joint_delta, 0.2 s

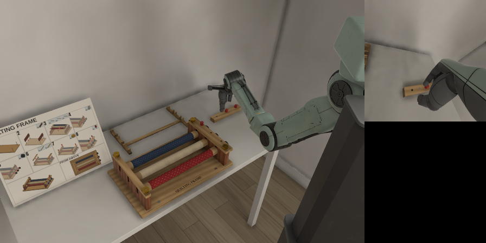R joints -25 28 74 -15 -69 26, 713 261 923, -1 1 -100, 100 1 -1, 16, tips 20 32 148, 20 81 150, 8 52 89, -13 49 80. Torso joints 744. Base. Camera -599 398 1871, 77 4 -63, 8 -100 4

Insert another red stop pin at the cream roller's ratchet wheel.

R536539406513568479499t500500500i500500499m500500500r500500499 B500500500
